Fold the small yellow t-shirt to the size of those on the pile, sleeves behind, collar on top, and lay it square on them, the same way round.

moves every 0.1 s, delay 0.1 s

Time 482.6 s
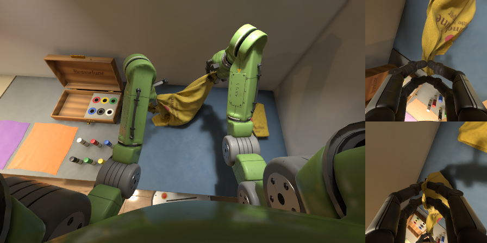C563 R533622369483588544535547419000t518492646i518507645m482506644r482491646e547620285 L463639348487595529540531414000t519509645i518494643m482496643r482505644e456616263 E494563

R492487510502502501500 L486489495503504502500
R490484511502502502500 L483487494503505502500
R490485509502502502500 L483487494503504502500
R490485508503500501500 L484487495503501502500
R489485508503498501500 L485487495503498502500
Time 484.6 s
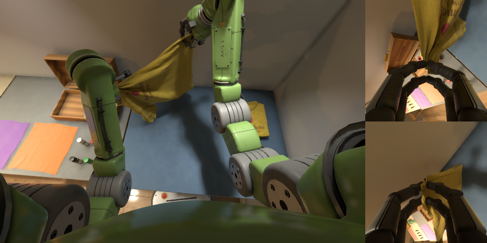C563 R505593388467580551542560432000t518492646i518507645m482505644r482490646e537602307 L432613340469583546543556429000t519509645i518494643m482496643r482505644e451616257 E494563

R481486505502496502500 L486487496503496502500
R481486504502496502500r500521489 L486488496503496502500
R481486504503497501500 L487488496504496502500
R481486504503497501500 L487488496504497502500
R480485503502496502500 L487488495503497503500
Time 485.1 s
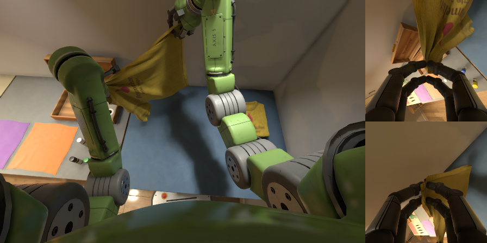C563 R495586391462577552545564438000t519492646i518507645m482505645r482491646e532597311 L424607338463579549547561436000t519509645i518494643m482496643r482505644e450616257 E494563

R480486502502496502500 L487489496503496503500
R482487502502497501500 L488490497503496502500
R489492500 L493493497502498501500
R496497499
R501499498501500501500
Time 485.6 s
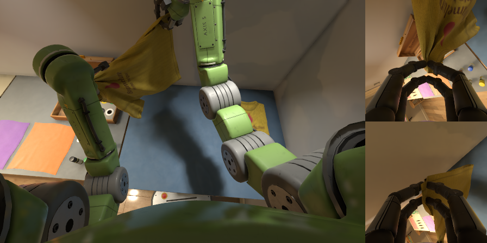C563 R485580393458575551548566442000t519492646i518507645m482505645r482491646e527592314 L418602337458575551548566442000t519509645i518494643m482496643r482505644e449615258 E494563

hold
R502499499
hold
hold
hold
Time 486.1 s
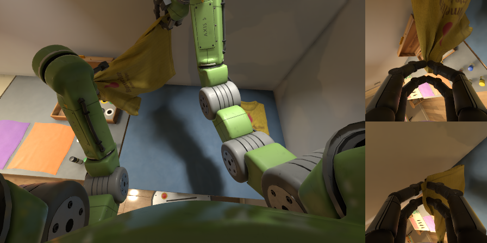C563 R485580393457574552547567443000t518492646i518507645m482505644r482491646e527592314 L417602337457575551547566442000t519509645i518494643m482496643r482505644e449615258 E494563

R502499499
R502499499
hold
L501499499
hold
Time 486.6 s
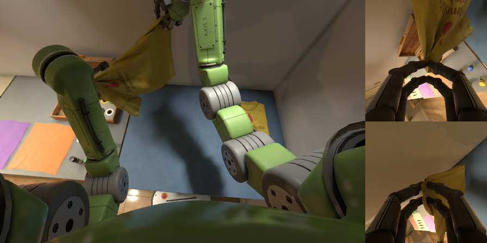C563 R485580393457574552547567443000t518492646i518507645m482505644r482491646e527592314 L418602337457575551547566442000t519509645i518494643m482496643r482505644e449615258 E494563

hold
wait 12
R501507499498498499500 L507504494499498500500
R501514499497496499500 L514510489498497501500
R502517498497495499500 L517512487498497501500
R502517498496495499500 L517512487497497501500
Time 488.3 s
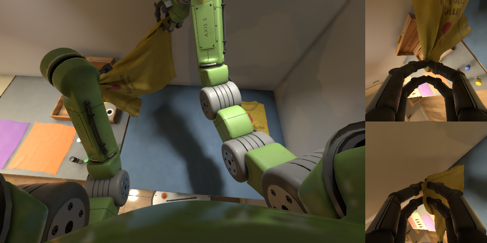C563 R485583393457576549550565443000t518492646i518507645m482505645r482491646e528593314 L420604335456575548548566442000t519509645i518494643m482496643r482505644e450616256 E494563

R502516498496495500500 L516513487497496501500
R502516498497496500500 L515513487497496501500
R502516497498497499500 L515514488
R503516496498498498500 L514514488499499499500
R504515494499499498500 L514514487500499498500
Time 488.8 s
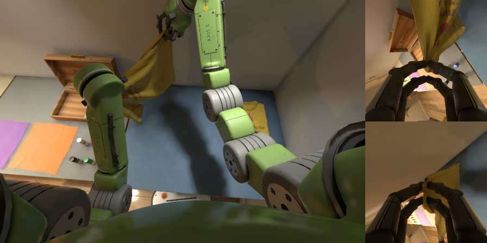C563 R485593392454579540555561443000t518492646i518507645m482505644r482491646e530596313 L429611328452576543551564442000t519509645i518494643m482496643r482505644e452618247 E494563

R506515493499499498500 L514514487500499498500
R508515492499499498500 L514514487499499498500
R509515491499500498500 L514515487499499498500
R510515490499500498500 L514515488500499498500
R512515490498499498500 L514515488500498498500
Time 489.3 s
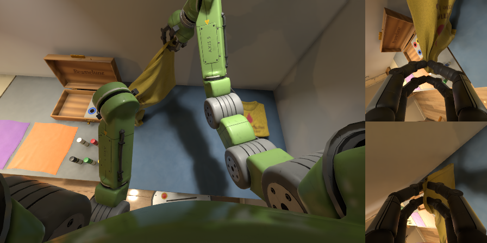C563 R489602389457582538558558443000t519492646i518507645m482505644r482491646e532602310 L436620322453578541554562443000t519509645i518494643m482496643r482505644e450619238 E494563

R513515489498499498500 L513515488
R513515488499499498500 L513516488499499498500
R513514488499499498500 L514516487
R514514488499499498500 L514515487500499498500
R515514487499499498500 L513515488500499498500
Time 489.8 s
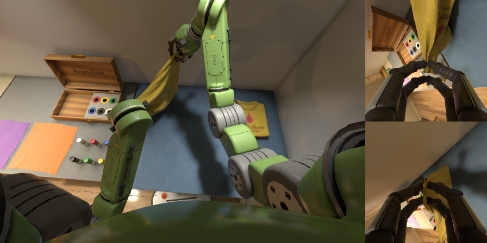C563 R496610383459584535561554442000t519492646i518507645m482505644r482491646e535608304 L444629315455580540557560444000t519509645i518494643m482496643r482505644e447620231 E494563

R515515487499499497500 L513516488499499498500
R515515487498499497500 L513516488499499498500
R515514487 L513515488
R515514487499500498500 L513515488500499498500
R515514487499499498500 L513515488
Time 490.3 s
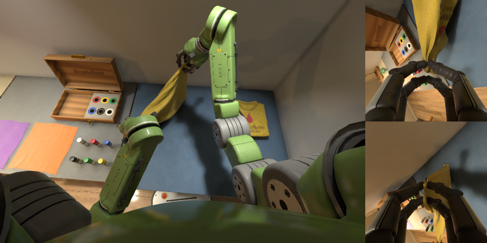C563 R504619377462586533564550442000t519492646i518507645m482505644r482491646e540614298 L451637309456581538559558445000t519509645i518494643m482496643r482505644e442619226 E494563

R514514487498499498500 L513515488499499498500
R513515488498499498500 L513515488499499498500
R513515489499499497500 L512515489
R513515489499500497500 L512514489500499499500
R513514488498500498500 L512514488499499499500
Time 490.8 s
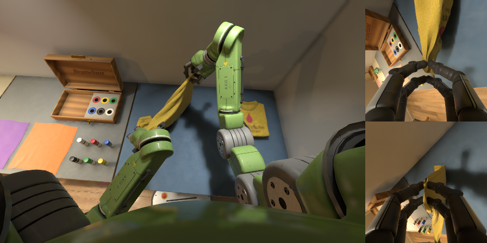C563 R512627370465589531567547442000t519492646i518507645m482505644r482491646e543618291 L458646303458583537562556445000t519509645i518494643m482496643r482505644e437618225 E494563

R513514488498500498500 L513514489499500499500
R512515488498500498500 L513514489
R512515488498500498500 L513514489499500498500
R513514488498500498500 L512514489
R514514488498500497500 L512514489
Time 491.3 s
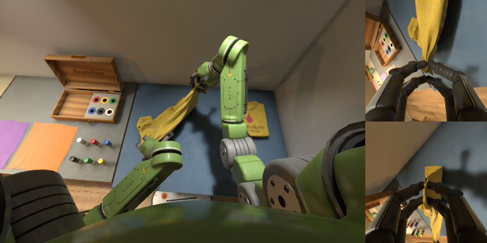C563 R519636364468591528568542440000t519492646i518507645m482505644r482491646e545622284 L465654298459584536563555445000t519509645i518494643m482496643r482505644e434617226 E494563

R513515488497500497500 L512514489499500499500
R513514488498500498500 L512514489
R514514488498500498500 L512514489
R514514488498500498500 L512514489499500498500
R513514487498500498500 L512514489
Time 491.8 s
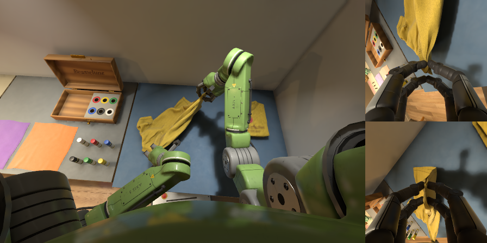C563 R526644358472593524570537439000t519492646i518507645m482505644r482491646e547625277 L472662292459584535564554445000t519509645i518494643m482496643r482505644e432617229 E494563

R513515487498500497500 L512513489
R514514487498500497500 L512513489
R514514487498500498500 L512514489499500499500
R514515487498500498500 L512514489
R514514487498500497500 L511513490499500498500
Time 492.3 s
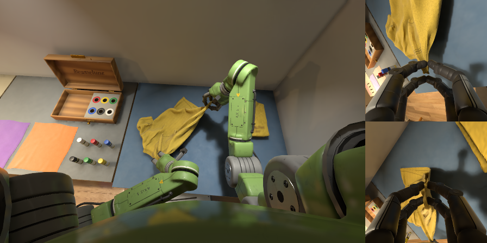C563 R534652351476595521571532438000t519492646i518507645m482505644r482491646e549628270 L478670286461585534565552444000t519509645i518495643m482496643r482505644e433618233 E494563

R514514487498500497500 L511513490
R513513488498500498500 L510512490
R508508492 L506507493
L502502497
L500500499499500499500
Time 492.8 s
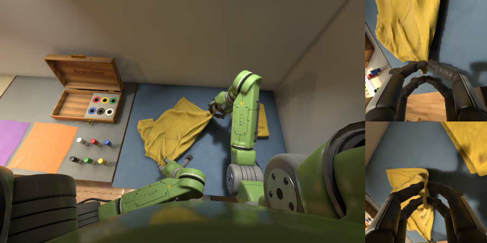C563 R541660346479596518572527437000t519492646i518507645m482505644r482491646e550630264 L483677282462586533565551444000t519509645i518495643m482496643r482505644e435619235 E494563

hold
hold
hold
hold
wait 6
R503504497500500499500 L501502497499502500500
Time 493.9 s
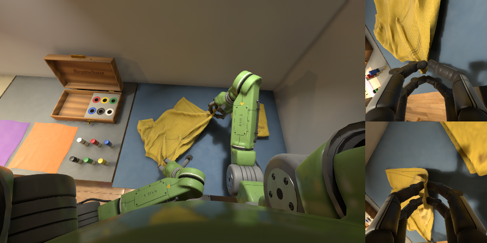C563 R541660345479596518572527437000t519492646i518507645m482505644r482491646e550630264 L484677282463587533566550443000t519509645i518495643m482496643r482505644e435619235 E494563

R507508495 L501505495498504500500
R508509495499500499500 L501506494498504500500
R507509495 L501505493498504500500
R507510494499500498500 L501505494497504500500
R508510494499500498500 L501505494497504500500
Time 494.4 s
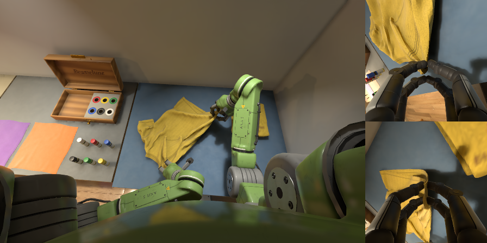C563 R544664344481597517573526436000t519492646i518507645m482505644r482491646e550631262 L484679280464588532562548438000t519509645i518495643m482496643r482505644e434620235 E494563

R508509495499500499500 L501505493497504500500
R507509495499500499500 L501505493497504500500
R508509494499500498500 L500505494498504500500
R508509494499500498500 L500504494498503500500
R508509495499500498500 L501504493497503500500
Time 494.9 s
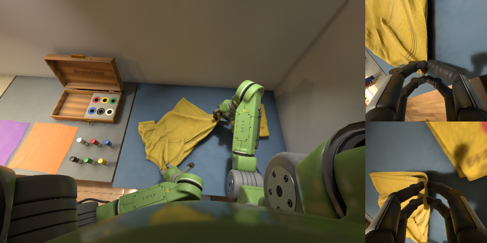C563 R548669341483598515574522436000t519492646i518507645m482505644r482491646e550632259 L485682277466589530557545431000t519509645i518495643m482496643r482505644e432620235 E494563

R508509495499500498500 L501504493497504500500
R508509494499500498500 L501504493497504500500
R508509494499500499500 L500504493498503499500
R508508494499500499500 L500504493498503499500
R508508494498500498500 L500504493497504500500
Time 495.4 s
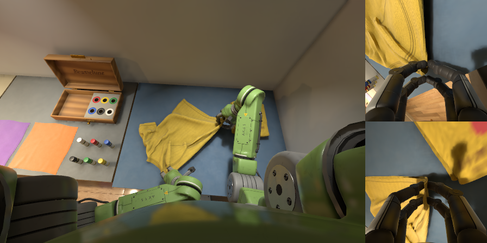C563 R553674338486598513574519436000t519492646i518507645m482505644r482491646e550633257 L485685273469591528552541425000t519509645i518495643m482496643r482505644e431620235 E494563

R508509494 L501503493497504500500
R508509495499500498500 L501503493497503499500
R509508494499500498500 L501503493498503499500
R508507495499500498500 L501503493498504500500
R505504497
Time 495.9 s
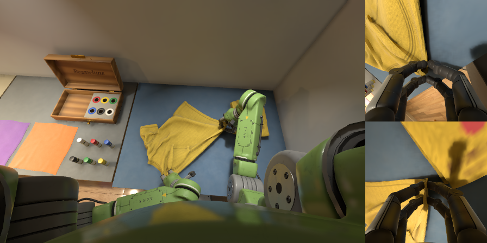C563 R557680335489599510575515435000t519492646i518507645m482505644r482491646e550633255 L486687270471592526548537420000t519509645i518495643m482496643r482505644e429620236 E494563

hold
hold
hold
hold
R499499500
R497497503497500497500
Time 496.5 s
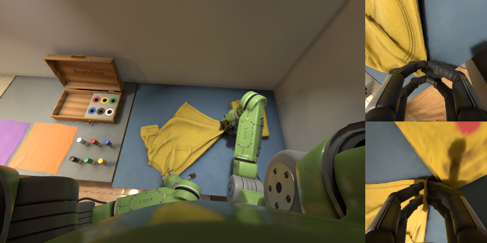C563 R559681335490599509575514435000t519492646i518507645m482505644r482491646e550633255 L486687269472593525546536419000t519509645i518495643m482496643r482505644e429620236 E494563

R494494506495500495500
R492494508495500494500
R492495508495500493500i500479489
R492496508494500493500
R492497508494500494500
